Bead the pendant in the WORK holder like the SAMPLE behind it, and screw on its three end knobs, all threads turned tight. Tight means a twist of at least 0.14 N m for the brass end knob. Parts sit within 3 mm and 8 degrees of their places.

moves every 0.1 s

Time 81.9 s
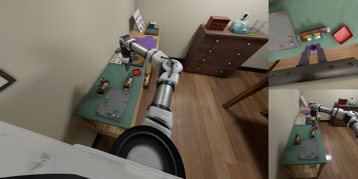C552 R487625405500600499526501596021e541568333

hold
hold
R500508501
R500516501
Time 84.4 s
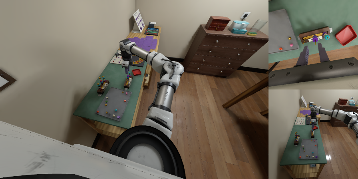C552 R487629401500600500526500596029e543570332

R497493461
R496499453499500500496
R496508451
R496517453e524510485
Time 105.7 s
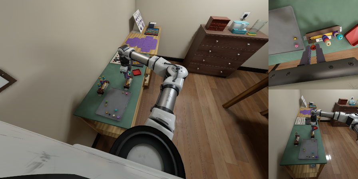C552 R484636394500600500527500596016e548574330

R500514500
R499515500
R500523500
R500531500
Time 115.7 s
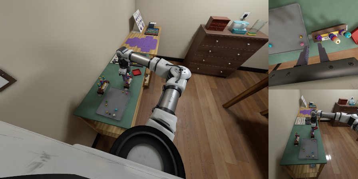C552 R482635385500600500526500596028e552573328

R486514447
R486517447499500500500
R485519448
R486519448e507513495
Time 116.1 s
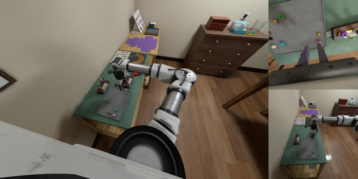C552 R475642363500600500526500596023e556575325

R486518448
R486518448
R486519448
R485519448
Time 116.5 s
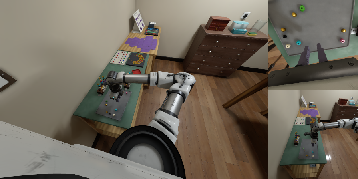C552 R469649342500600500526500596023e557580324

R486518449
R487517452
R489513462e488513506
R492509473e492513504
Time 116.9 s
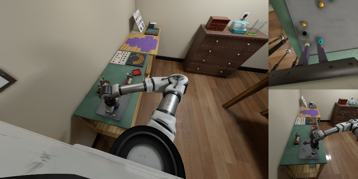C552 R464656322500600500526500596023e553585327

R496505486e495508502
R499502495
hold
hold
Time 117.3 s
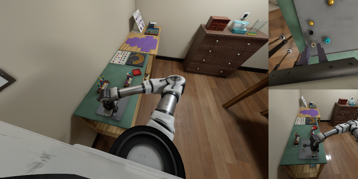C552 R463657319500600500526500596023e552586327

R500505500
R500511500
R500514500
R500513501
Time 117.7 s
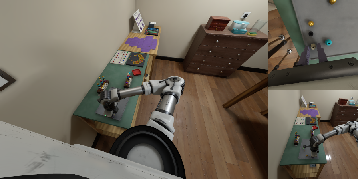C552 R463661319500600499526501596023e552588327

R500508501
hold
hold
R500500499500500500488
hold
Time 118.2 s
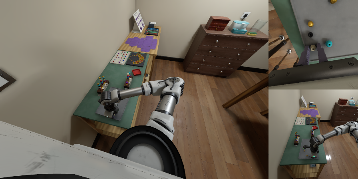C552 R463662319500600500526500596023e551589327

R500500500
hold
hold
R500500500500500500496
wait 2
R500489500
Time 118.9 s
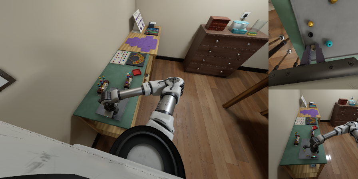C552 R463662319500600500526500596015e551589327

R500478502
R503469512
R507468524
R511472538
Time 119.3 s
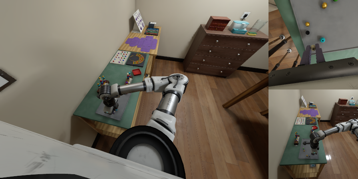C552 R464651324500600500526500596015e554582327

R512479546
R514483551
R514484552e506493496
R514483552
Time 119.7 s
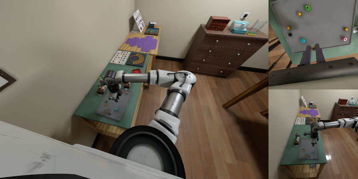C552 R470643344500600499526501596015e557577324

R514484552
R514484552
R514484552
R514484552
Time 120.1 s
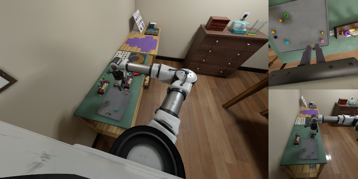C552 R476639363500600499527501596015e556576323

R514484552
R514486551
R513489548501500500500
R511494539
